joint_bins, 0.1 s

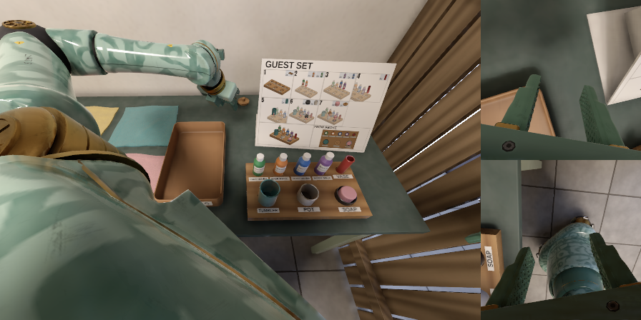R joints 108 56 -100 112 -118 105 -129, 448 -263 1009, -2 0 -100, -47 -88 1, 59. L joints 109 83 -112 123 80 -75 83, 469 413 975, 48 11 -87, 24 -97 0, 43. Torso joints 325. Base. Head 42 55. Camera 125 48 1350, 43 39 -82, 67 -74 0

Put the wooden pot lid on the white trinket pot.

128 128 128 128 128 128 128 138 124 124 129 111 129 142 109 99 128 128 128 128 128 128
